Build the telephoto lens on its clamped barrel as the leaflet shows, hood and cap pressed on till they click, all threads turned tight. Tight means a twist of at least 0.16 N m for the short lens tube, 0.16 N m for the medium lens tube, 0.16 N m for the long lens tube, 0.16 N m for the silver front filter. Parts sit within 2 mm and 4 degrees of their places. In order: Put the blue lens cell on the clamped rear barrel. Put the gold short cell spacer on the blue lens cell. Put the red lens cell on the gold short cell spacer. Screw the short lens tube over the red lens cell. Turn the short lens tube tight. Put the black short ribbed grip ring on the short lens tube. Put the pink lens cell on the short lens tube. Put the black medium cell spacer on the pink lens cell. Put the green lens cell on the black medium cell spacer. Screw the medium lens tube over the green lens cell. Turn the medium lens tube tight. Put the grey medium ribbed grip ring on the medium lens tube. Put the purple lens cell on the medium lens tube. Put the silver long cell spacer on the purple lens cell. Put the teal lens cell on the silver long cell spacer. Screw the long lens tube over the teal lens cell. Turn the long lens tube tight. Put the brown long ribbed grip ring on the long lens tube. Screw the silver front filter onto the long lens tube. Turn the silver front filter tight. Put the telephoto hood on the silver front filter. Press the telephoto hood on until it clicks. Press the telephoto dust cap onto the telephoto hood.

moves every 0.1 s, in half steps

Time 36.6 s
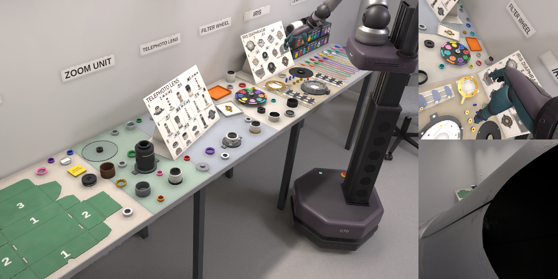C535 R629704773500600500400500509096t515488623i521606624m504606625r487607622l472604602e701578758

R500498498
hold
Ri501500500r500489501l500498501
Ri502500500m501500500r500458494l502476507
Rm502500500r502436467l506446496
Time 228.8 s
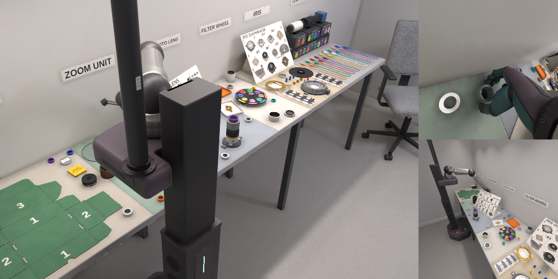C535 R411760651500600500507500600045t514516624i524576626m506576626r490540566l478539560e450640582

Rt500512500i500488500m500488500
Rt501503500i500499500m500498500
Rt501505499i499497499m500498499r500500499l500500499
Rt501511498i499495499m500496498r500500497l501501498
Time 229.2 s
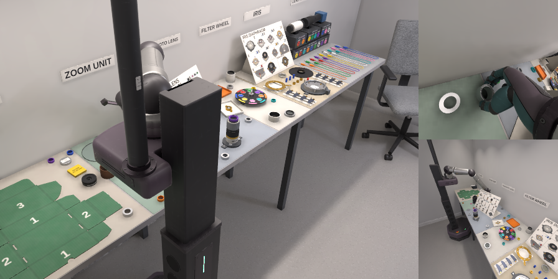C535 R411760651500600500507500600039t515519625i524573626m506572626r490540566l478539559e450640582

Rt501515497i499492498m500493497l501501497
Rt501514497r500500497
R502486496t501515497i499490498m500492498r500500497l501500497
R502466496r500500497
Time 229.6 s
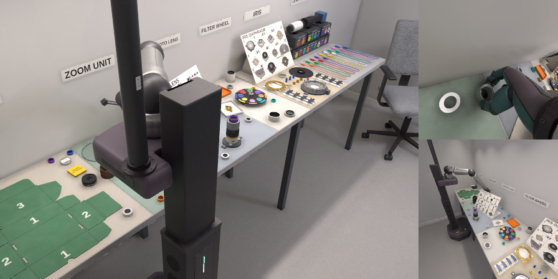C535 R411760651500600500507500600037t515520624i524572625m507571625r490540562l479540556e450640582

R510432493i499491498r500500497l500500498
R525398483r500500497l500500498
R544370472e550368495
R558356461500502500500r500501497l500501498e561356485
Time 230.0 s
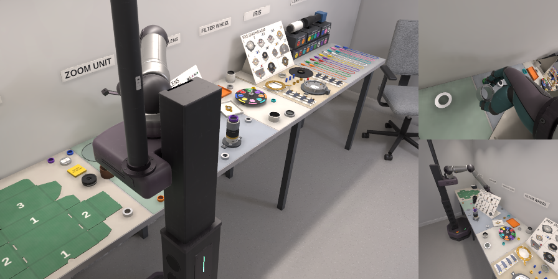C535 R415744649500600500507500600037t515519624i524571625m507571625r490540559l479540553e454626582

R566352456500504500500e566352471
R569350454500506500500e562354459
R569350452498506500500r499501499l500501499e557356447
R569350452498508500500e552360435
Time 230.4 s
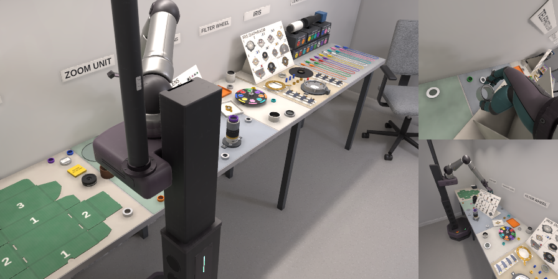C535 R426719642500600501510499600037t514519624i524571625m507571625r490541557l478541552e464602576

R569350452498508500500e546364424
R569350452498508500500r500501499l500501499e543370412
R575358450498508500500e541380404
R585372442498508500500e542390398
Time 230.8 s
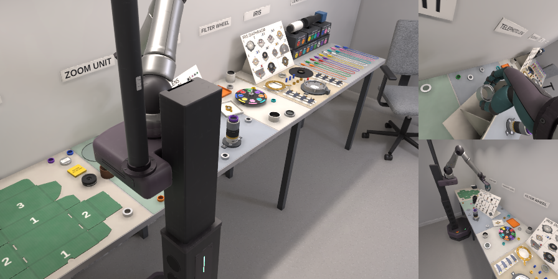C535 R438696635500600500514500599037t514519624i524571625m507571625r490542556l478542551e472580563

R598414435500510500500e539414408
R610472428500512500500e542446434
R608534428500512500500e547490475
R596584437498510500500e563532513
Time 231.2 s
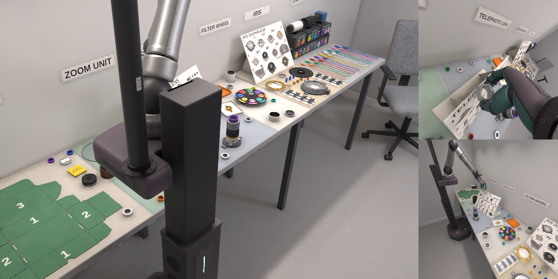C535 R455692624500600501521499598037t514519624i524571625m507571625r490542556l478542551e479569551

R573600450498508500500
R550592465
R529564478
R515538487
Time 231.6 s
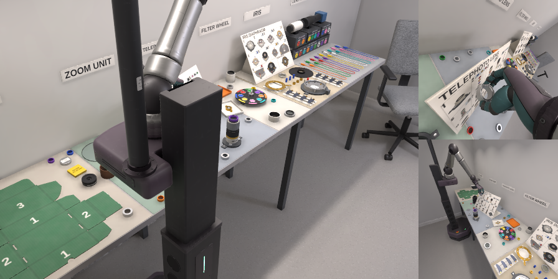C535 R463706618500600500523500597037t514519624i524571625m507571625r490542556l478542551e488578556

R506520492
hold
hold
hold
hold
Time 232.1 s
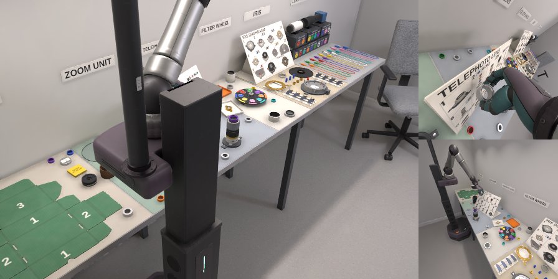C535 R464708618500600500523500597037t514519624i524571625m507571625r490542556l478542551e490580558

R500498498 B498498500
B493491500
B485481500
B476472500
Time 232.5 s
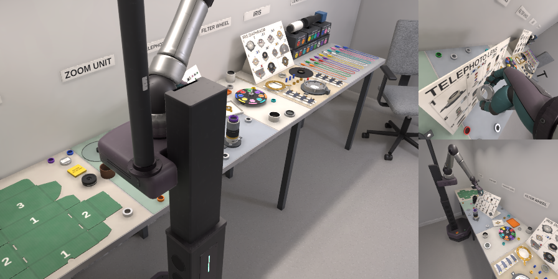C535 R469708619501600500523500597037t514519624i524571625m507571625r490542556l478542551e495580558

B469464499
B465457499
B462452499
B459450499
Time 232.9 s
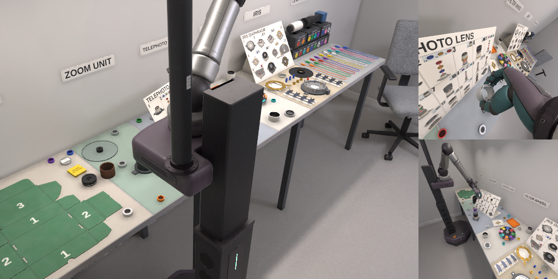C535 R495708622500600500523500597037t514519624i524571625m507571625r490542556l478542551e518580561

B458450499
B460452500
B463456500
B468461499
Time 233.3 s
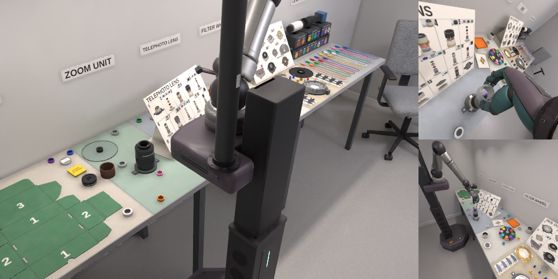C535 R522708625500600500524500597037t514519624i524571625m507571625r490542556l478542551e545580564

B473468499
Rt503515497i498492499r500501500 B480476500
B488485500
hold
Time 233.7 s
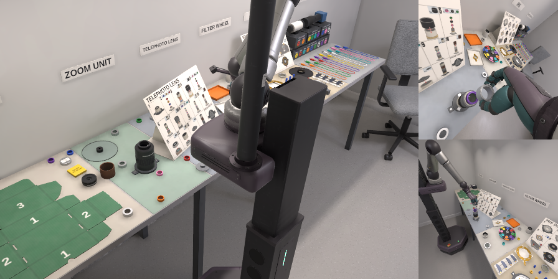C535 R534708626500600500524500597037t516520624i524572626m507571625r490543556l478542551e559580566

hold
Rt500516497i499491498
hold
hold
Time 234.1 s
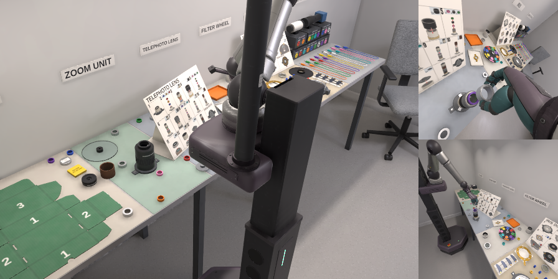C535 R533708626500600500524500597037t515520624i524572626m507571625r490543556l478542551e559580566

hold
hold
hold
R500500498
R500510496
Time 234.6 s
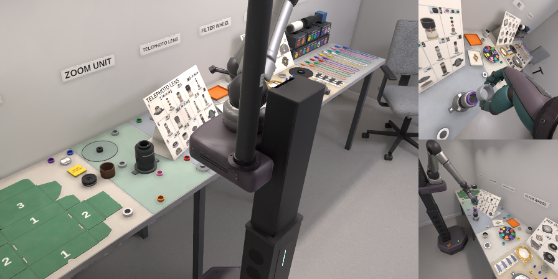C535 R533708626500600500524500597037t515520624i524572626m507571625r490543556l478542551e559580566

R502524496
R504544496
R506558496
R506558494
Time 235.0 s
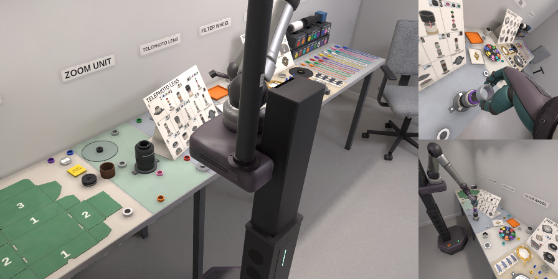C535 R534714626500600500524500597037t515520624i524572626m507571625r490543556l478542551e561585569

R504548494
R502530496
R500516498
hold
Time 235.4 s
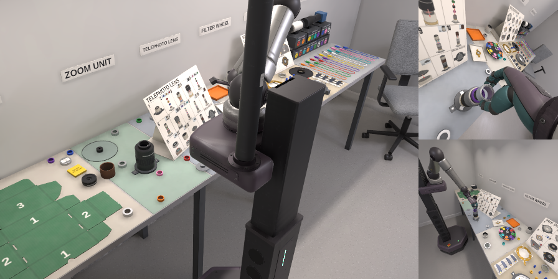C535 R534720626500600500524500597037t515520624i524572626m507571625r490543556l478542551e563591572

hold
hold
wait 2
R500512498e514518505
R500524500502500502500e520530509
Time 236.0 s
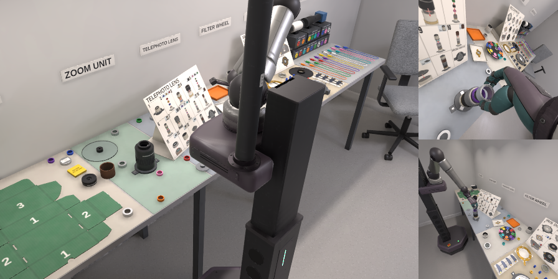C535 R534721626500600500524500597037t515520624i524572626m507571625r490543556l478542551e563592572

R500528500e519536511
R500526500
R500518500t500515497m500493498
R500514498
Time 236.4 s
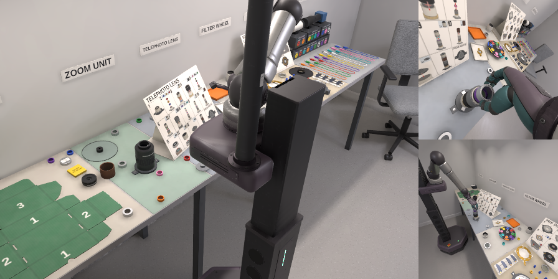C535 R534726626499600500524500597037t515520624i524571626m507571625r490543556l478542551e566597574

hold
hold
hold
R500502496500502500500t501512498i499494499m500495499
Rt500504500i500498500m500498500
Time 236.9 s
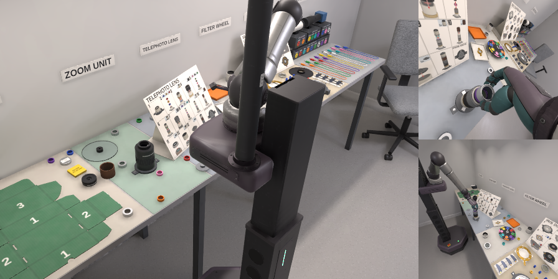C535 R534727627499600501524500597037t514519624i524571626m507571625r490543556l478542551e566598575

R500498496t500499500i500501500m500501500
R500492496500502500500t500497500i500503500m500503500
R500482496500500500500t500495500i500505500m500505500
R498470498500498500500t501491500i499511500m500511500r500499502l501498502
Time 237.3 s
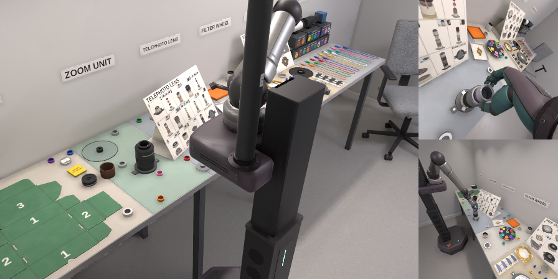C535 R534726626499600501525500597043t514516624i524575626m507574626r490543556l478542551e566597574

R498458498t501495500i500508500m500508500r500498506l500499503
R498454498r500499505l500499504
R500464498i500500499r500499503l500499503
Rm500499500r500500502l501497504
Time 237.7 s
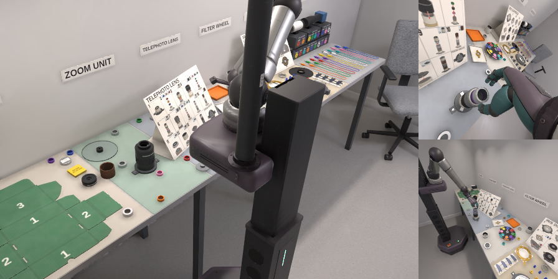C535 R534719626499600501524500597056t515511624i524582626m507582626r490541561l478541555e564591572

Rt500501500r500500502l501498503
R500496498r500500502l501499504
Rr500500502l500500502
Rr500500502
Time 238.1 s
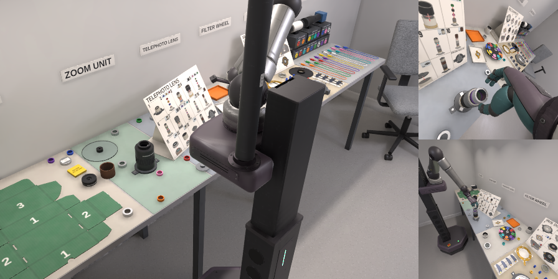C535 R534718626499600500524500597054t515512624i524581625m507581626r490541564l479538559e563590571

Rr500500502l500501501 B500498500
B501492500
Rr500499501 B502483500
B503474500
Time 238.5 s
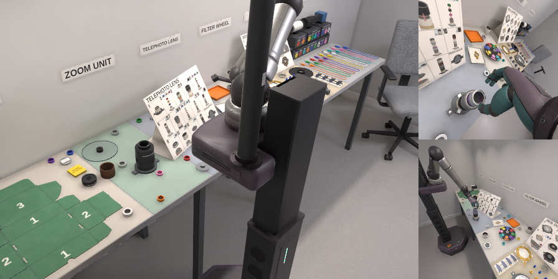C535 R536718630499600501524499597054t515512624i524581625m507581626r490540566l479539560e565590574

B504465500
B505457500
B505450500
B506445500
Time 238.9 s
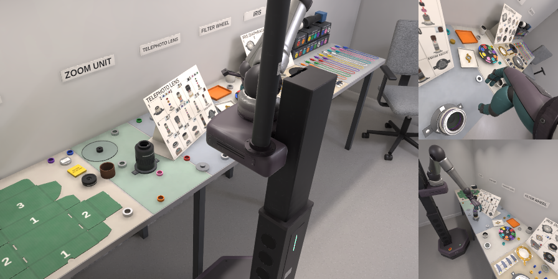C535 R548718645499600501524500597054t515512624i524581625m507581626r490540566l479539560e576590588

B506440500
B507437500
B507434500
B507433500
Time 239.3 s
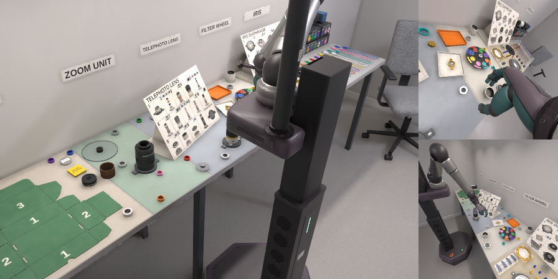C535 R566718667499600500524500597054t515512624i524581625m507581626r490540566l479539560e593590609

B507432500
B507434500
B507436500
B506440500
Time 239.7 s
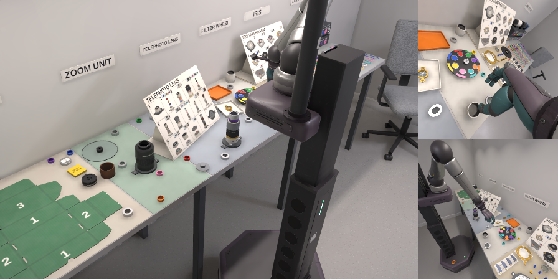C535 R583718690499600500524500597054t515512624i524582625m507581626r490540566l479539560e610590632

B506445500
B505451500
B505457500
B504464500
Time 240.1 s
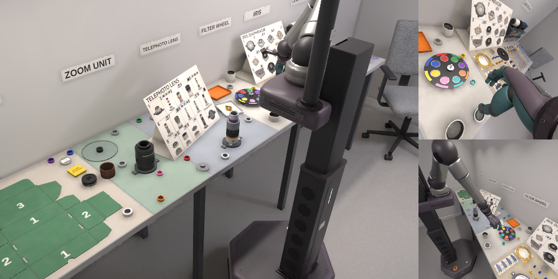C535 R596718706499600500524500597054t515512624i524582625m507581626r490540566l479539560e624590649

B503473500
B502482500
B501491500
hold
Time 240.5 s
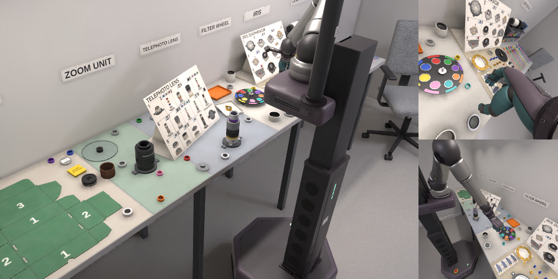C535 R600718712499600500524500597054t515512624i524582625m507581626r490540566l479539560e629589656

hold
hold
hold
R500496500
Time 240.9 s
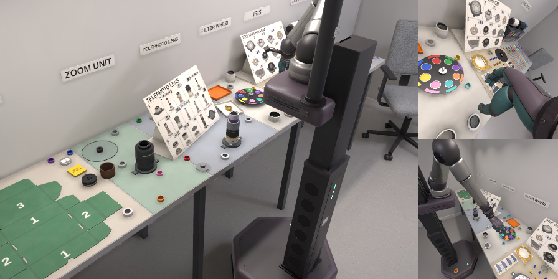C535 R600718711499600500524500597054t515512624i524582625m507581626r490540566l479539560e629590656

R490484499500498500500
R474472501500494500500
R435476509500486500500
R399490517500478500500
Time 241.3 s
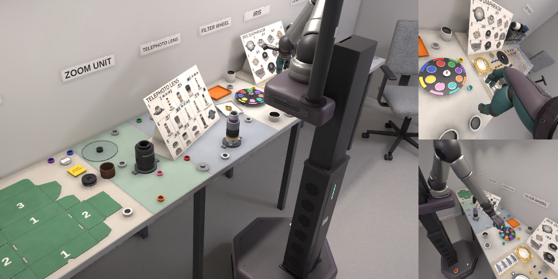C535 R594715712499600500520500598054t515512624i524582625m507581626r490540566l479539560e626587656

R367504523500472500500e432518536
R350512524500468500500e426528542
R344514526500466500500e420534542
R345516524500466500500e414534537
